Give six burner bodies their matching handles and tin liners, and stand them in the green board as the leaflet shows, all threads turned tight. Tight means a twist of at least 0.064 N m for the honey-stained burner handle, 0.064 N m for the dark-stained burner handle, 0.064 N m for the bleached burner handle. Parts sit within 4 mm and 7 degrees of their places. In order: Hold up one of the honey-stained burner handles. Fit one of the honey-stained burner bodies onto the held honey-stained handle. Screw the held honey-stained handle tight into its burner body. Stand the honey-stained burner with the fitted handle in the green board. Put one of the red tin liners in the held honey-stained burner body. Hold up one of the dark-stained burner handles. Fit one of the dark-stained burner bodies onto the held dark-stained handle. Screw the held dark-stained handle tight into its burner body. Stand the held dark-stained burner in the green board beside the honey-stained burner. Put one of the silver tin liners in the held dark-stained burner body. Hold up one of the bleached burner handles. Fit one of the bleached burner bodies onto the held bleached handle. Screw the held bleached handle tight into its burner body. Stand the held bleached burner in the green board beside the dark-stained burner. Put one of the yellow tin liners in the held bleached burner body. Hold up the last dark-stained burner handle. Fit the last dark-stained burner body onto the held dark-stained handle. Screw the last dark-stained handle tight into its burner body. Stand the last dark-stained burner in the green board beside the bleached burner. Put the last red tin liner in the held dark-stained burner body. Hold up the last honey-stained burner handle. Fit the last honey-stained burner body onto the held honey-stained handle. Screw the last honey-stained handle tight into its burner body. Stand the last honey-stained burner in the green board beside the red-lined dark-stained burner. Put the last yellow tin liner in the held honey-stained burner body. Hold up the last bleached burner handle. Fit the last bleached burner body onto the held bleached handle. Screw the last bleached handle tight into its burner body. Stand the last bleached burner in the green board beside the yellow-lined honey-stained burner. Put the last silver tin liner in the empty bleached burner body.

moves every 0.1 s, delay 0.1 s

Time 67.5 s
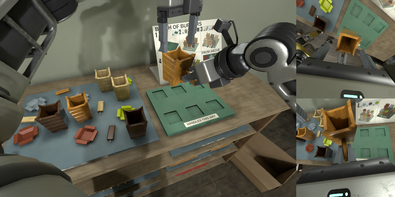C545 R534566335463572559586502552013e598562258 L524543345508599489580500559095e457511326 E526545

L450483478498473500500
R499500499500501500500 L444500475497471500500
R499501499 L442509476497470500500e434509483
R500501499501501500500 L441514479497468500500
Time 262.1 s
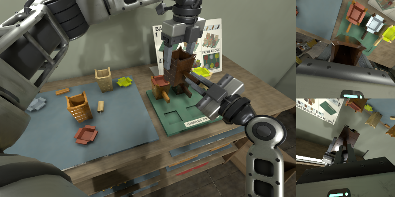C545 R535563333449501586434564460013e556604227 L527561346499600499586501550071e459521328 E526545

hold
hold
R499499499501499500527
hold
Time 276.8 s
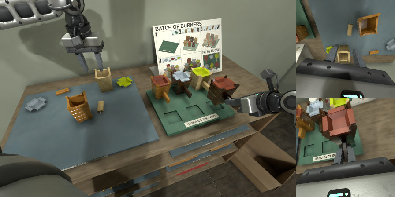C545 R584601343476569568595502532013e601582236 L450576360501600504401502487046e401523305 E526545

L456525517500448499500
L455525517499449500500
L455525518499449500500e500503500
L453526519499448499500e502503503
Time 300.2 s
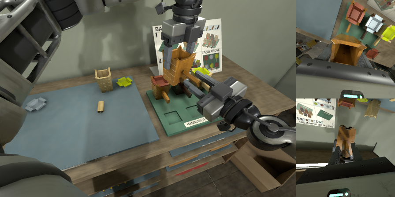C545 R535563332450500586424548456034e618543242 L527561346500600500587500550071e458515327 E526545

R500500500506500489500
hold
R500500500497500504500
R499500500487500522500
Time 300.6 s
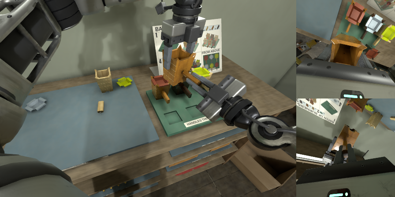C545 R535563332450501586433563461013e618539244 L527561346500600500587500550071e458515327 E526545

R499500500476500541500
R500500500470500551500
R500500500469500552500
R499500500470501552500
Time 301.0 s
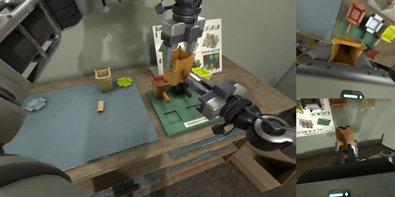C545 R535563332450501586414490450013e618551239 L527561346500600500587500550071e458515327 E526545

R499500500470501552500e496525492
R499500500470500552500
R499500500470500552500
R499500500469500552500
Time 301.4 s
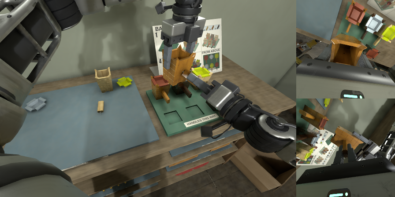C545 R536562332450500587445423468013e617559236 L527561346499600500587500550071e458515327 E526545

R499500500469500552500
R499500500470500552500
R499500500470500552500
R499499500470500552500
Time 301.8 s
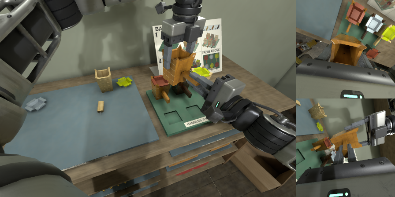C545 R536563332450500587527405516013e612572232 L527560346500600500587500550071e458515327 E526545

R499499500470500552500
R499499500470500552500
R499499500470500552500
R499499500470500552500
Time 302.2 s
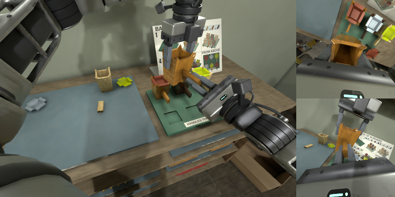C545 R536562332450501587578456545013e608579230 L527560346500600500587500550071e458515327 E526545

R499499500470500552500
R499500500470500552500
R499500500470500552500
R499500500470500552500
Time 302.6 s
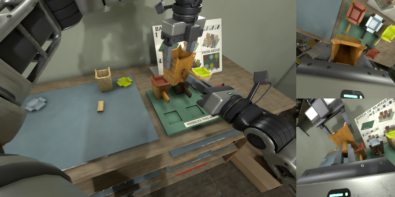C545 R535563332450501586574553542013e595591227 L527560346500600500587500550071e458515327 E526545

R499499500470500551500
R499499500470501551500
R499500500470501552500e459518498
R499500501471500552500
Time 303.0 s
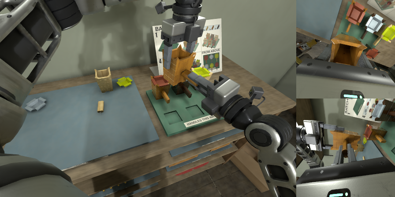C545 R535562332450501587521597510013e583599225 L527560346500600500587500550071e458515327 E526545

R500500501471500552500
R500499500470501552500
R499499500472501549500
R499500500483500531500
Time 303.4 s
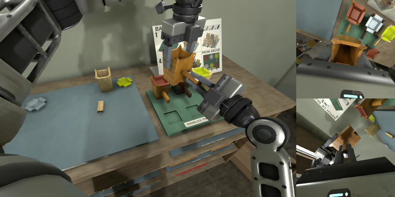C545 R535562332450501587442573465013e559604226 L527560346500600500587500550071e458515327 E526545

R500500500494500512500
R500500500
hold
R499500500500500499521
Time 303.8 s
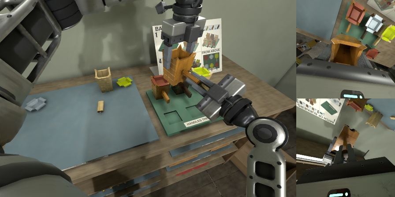C545 R535562332450501587434565461013e556604226 L527560346499600501587500550071e458515327 E526545

hold
hold
R500500500501500500500
R500500500503500497500
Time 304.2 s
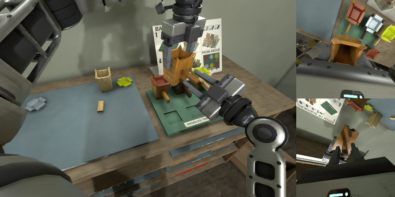C545 R535562332450501587435565461034e556604226 L527561346500600500587500550071e458515327 E526545

R500500500512499479500
R500500500523499459500
R501500500530500449500
R500500500531499448500
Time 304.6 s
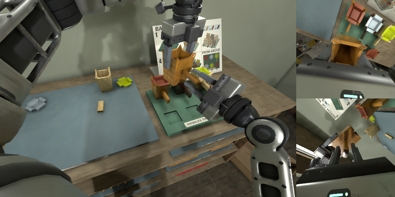C545 R535562332450501586467592480034e564604226 L527561346500600500587500550071e458515327 E526545

R500500500530499448500
R500500500530499448500
R500500499531499448500
R500500499531499448500
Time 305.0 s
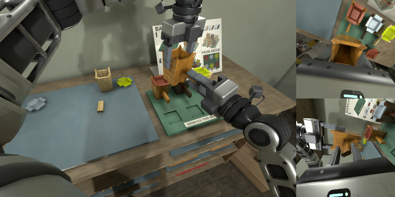C545 R535562332449501586542588524034e584598226 L527561346500600500587500550071e458515327 E526545

R500500500530500448500
R500500500530500448500
R500500500530499448500
R500500500530499448500
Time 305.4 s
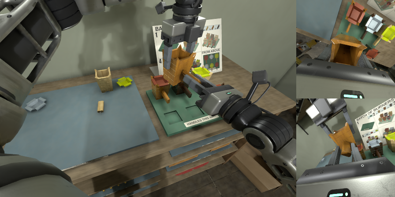C545 R535562332450501586585517549034e598589228 L527561346500600500587500550071e458515327 E526545

R500500500530499448500
R500500499530499448500
R500499499531499449500
R500500500531499449500
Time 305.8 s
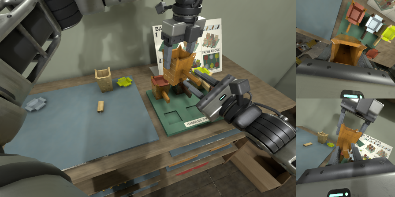C545 R535562332449501586564433538034e608578230 L527561346500600500587500550071e458515327 E526545

R500500501530500448500
R500500500530500448500
R500500500530499448500
R500500500530499449500
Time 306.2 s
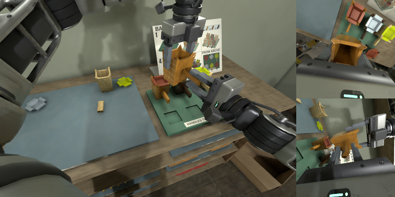C545 R535562332449501586485401492034e614567234 L527561346500600500587500550071e458515327 E526545

R500500500530500449500
R500500500530500448500
R500500500531499448500
R500500500531499448500e506470510
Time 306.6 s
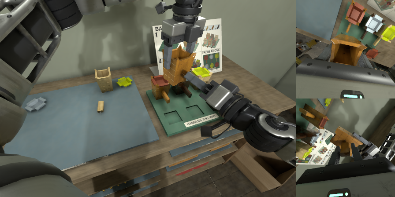C545 R535562332450501586429442459034e617559237 L527561346500600500587500550071e458515327 E526545

R500500500530499448500
R500499500530499449500
R500500500530500449500
R500500500528500452466
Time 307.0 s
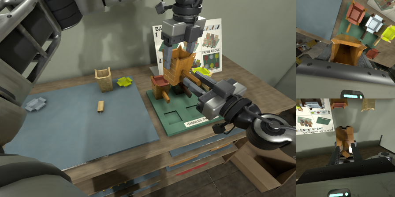C545 R535562332449500586420538453034e618544242 L527561346500600500587500550071e458515327 E526545

R500500500518500469500
hold
hold
R499500500497500504500
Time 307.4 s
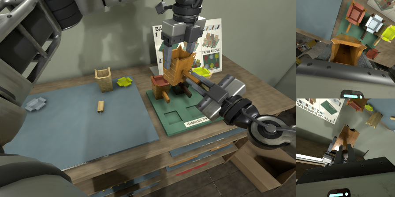C545 R535562332450500586434565462013e618539244 L527561346500600501587500550071e458515327 E526545

R499500500487500522500
R499500500476500541500
R500500500470500550500
R500500499469500552500
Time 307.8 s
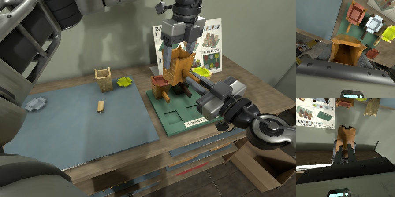C545 R535562332450501586416524451013e618544242 L527561346499600500587500550071e458515327 E526545

R499501499469500552500
R499501500470500552500e496526491
R499500500470500552500
R499500499469500552500
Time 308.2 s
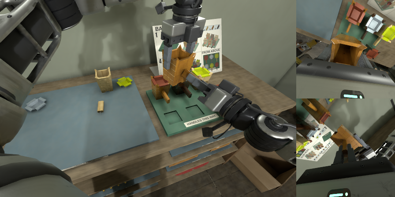C545 R535562332450500586432439461013e617557237 L527561346499600500587500550071e458515327 E526545

R498500499469500552500
R498500500470500552500
R498500500470499552500
R498500499470499552500
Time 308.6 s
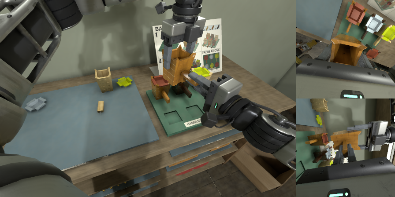C545 R535562332450501587499400500013e614567234 L527561346499600500587501550071e458515327 E526545

R498499499470500552500
R498499499470500552500
R498499500470499552500
R498499500470499552500
